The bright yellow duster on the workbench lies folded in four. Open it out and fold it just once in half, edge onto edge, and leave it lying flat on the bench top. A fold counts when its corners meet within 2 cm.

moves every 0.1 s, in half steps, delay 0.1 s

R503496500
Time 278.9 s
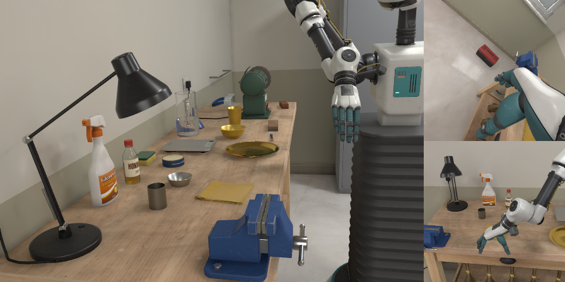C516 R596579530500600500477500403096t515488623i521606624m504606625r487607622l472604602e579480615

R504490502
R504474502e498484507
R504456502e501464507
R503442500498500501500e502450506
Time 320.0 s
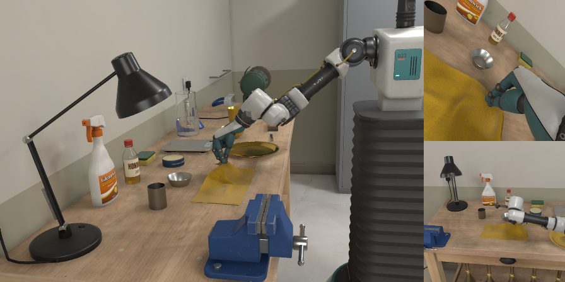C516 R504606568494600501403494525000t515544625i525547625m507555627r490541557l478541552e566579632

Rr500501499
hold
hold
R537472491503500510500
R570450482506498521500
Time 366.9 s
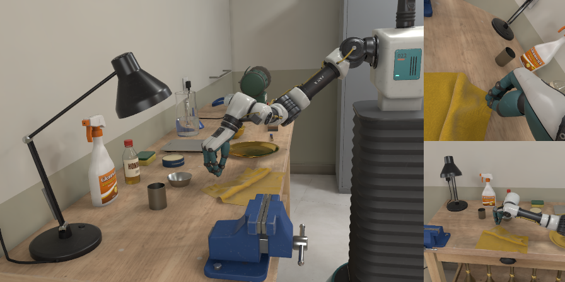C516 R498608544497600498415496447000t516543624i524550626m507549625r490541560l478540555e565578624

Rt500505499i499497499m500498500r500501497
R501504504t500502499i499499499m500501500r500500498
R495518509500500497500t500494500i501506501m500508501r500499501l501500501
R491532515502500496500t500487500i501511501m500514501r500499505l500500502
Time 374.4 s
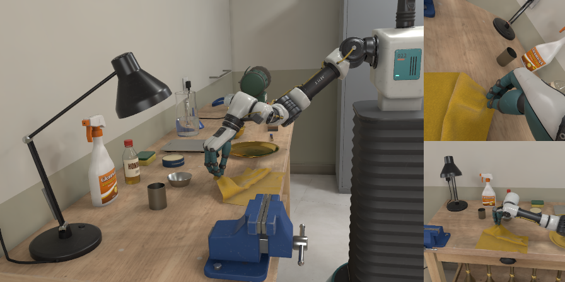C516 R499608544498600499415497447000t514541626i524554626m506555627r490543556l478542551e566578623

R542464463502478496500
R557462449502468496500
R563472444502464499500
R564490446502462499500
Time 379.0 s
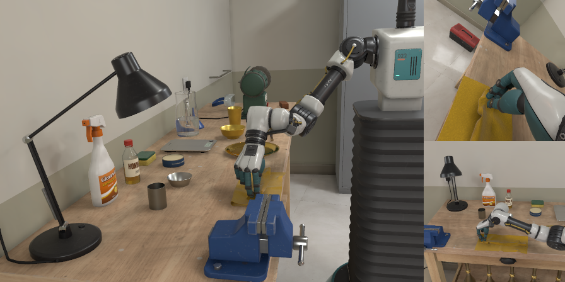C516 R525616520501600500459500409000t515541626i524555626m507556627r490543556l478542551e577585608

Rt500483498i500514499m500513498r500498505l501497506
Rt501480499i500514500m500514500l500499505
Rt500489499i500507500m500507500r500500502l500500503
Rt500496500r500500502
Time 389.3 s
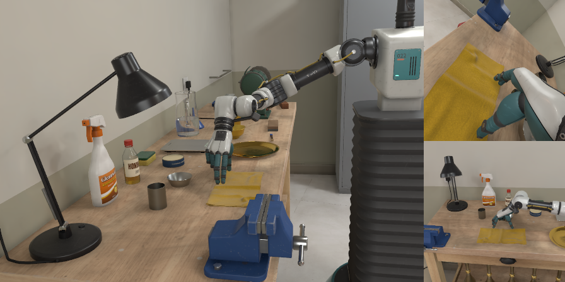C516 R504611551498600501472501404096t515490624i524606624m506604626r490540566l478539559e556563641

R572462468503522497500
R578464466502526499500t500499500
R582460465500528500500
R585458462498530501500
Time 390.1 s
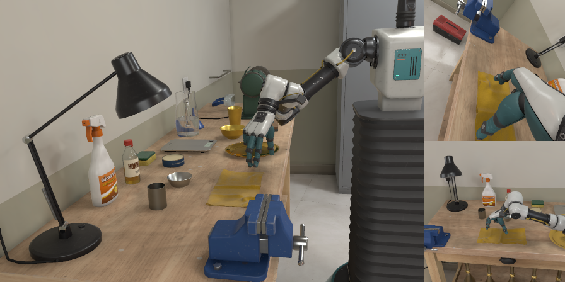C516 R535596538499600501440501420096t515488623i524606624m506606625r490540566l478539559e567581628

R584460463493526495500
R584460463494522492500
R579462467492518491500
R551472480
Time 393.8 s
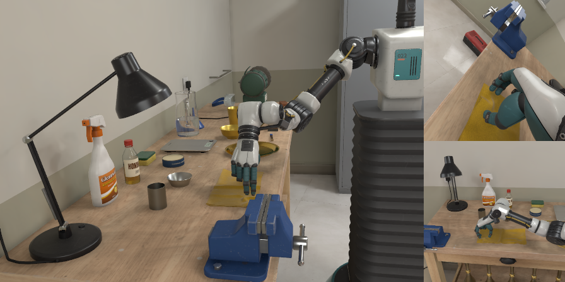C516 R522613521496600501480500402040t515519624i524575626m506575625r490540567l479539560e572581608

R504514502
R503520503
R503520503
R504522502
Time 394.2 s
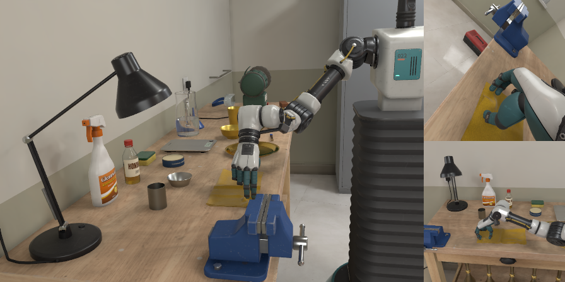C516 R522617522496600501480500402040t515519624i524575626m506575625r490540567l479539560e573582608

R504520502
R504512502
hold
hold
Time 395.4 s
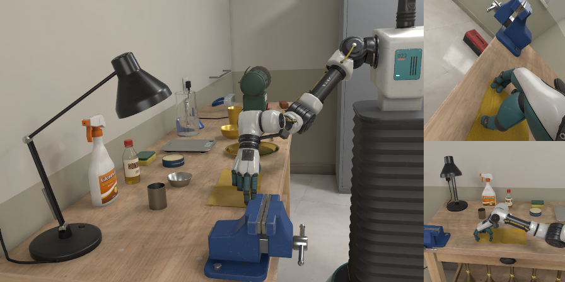C516 R522620520496600501480500402058t515509624i523583625m506581625r490540567l479539560e575582606

R506458501500504503500t500511499i500495500m500495499r500500497l500500498
R517434502500506503500t501518498i500491499m500492498
R538426503500510500500t500499500i500499500m500502500r500500501l500500501
R559430506500512497500m500505501r500500502l500500501
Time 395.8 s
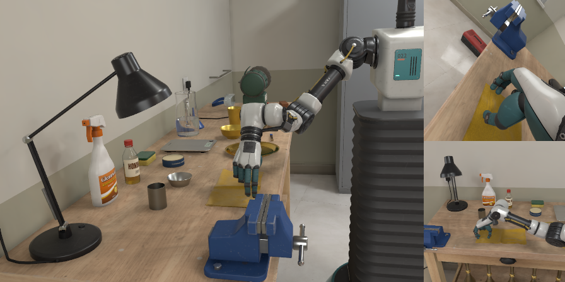C516 R523612520495600501478500403039t516522623i523577625m506575624r490540564l479539558e574582607

R573440505502516496500t499491501
R579448506502518496500
R581450504500518497500t500499500
R583450505497518497500
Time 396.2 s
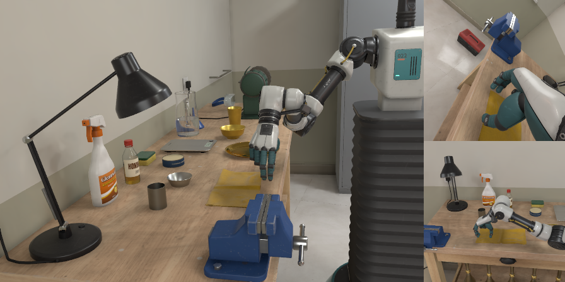C516 R537601521497600502467501406053t515513624i523581625m506581625r490540566l478539559e576585609

R581448504497518497500
R582448506498518494500
R582448506497514493500
R565458504495510494500
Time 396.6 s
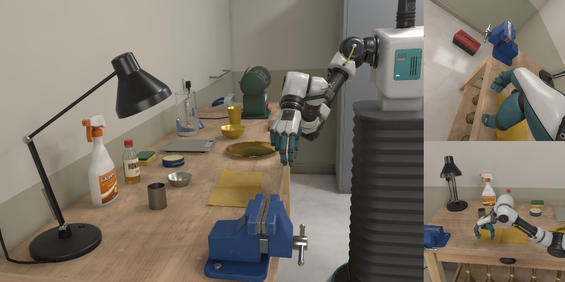C516 R553592522500600500455500410054t515512624i523581625m506581625r490540566l478539559e583590606

R535476502
hold
hold
hold
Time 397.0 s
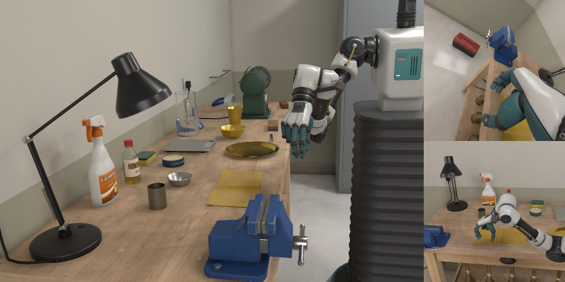C516 R559588523502600498453499412054t515512624i523581625m506581625r490540566l478539559e588592603

hold
hold
R506496501
hold
hold
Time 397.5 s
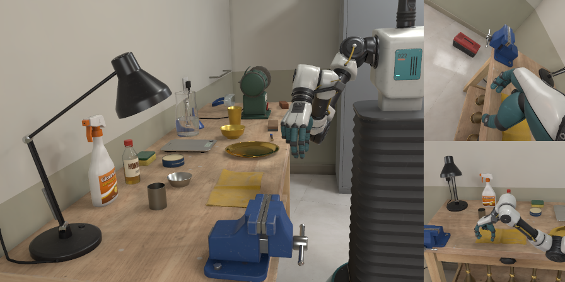C516 R559588523502600498453499412054t515512624i523581625m506581625r490540566l478539559e588592603

hold
hold
hold
hold
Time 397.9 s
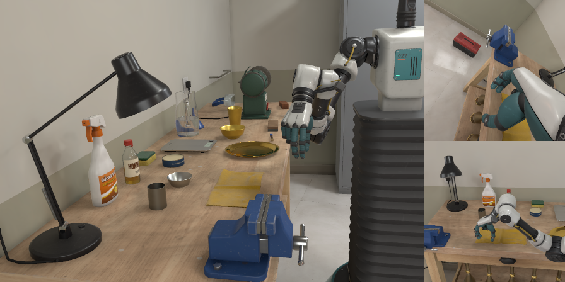C516 R559588522502600498453499412054t515512624i523581625m506581625r490540566l478539559e588592603

hold
hold
hold
hold
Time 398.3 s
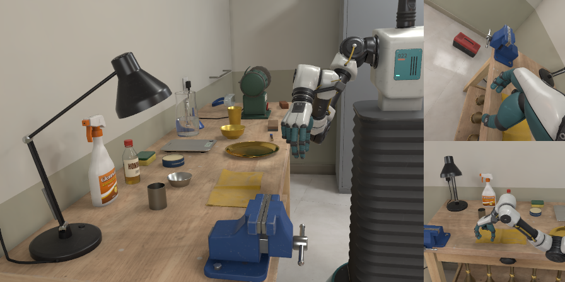C516 R559588522502600498453499412054t515512624i523581625m506581625r490540566l478539559e588592603

done
